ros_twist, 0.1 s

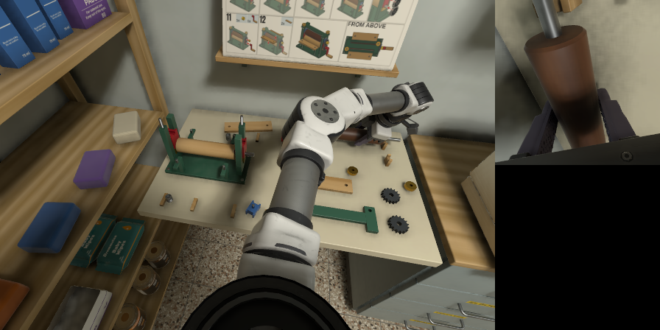R 911 -246 40, 33 26 -91, -94 -1 -34, 44. Base. Head 10 50. Camera 247 14 604, 63 12 -76, 18 -98 0

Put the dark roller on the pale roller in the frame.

twist: {linear: {x: -0.170, y: 0.024, z: 0.138}, angular: {x: 0.00, y: 0.00, z: 0.00}}
gripper: {position: 0.034}
cmd_vel: {linear: {x: 0.000, y: 0.000}, angular: {z: 0.00}}
head: {pan: 0.00, tilt: 0.00}
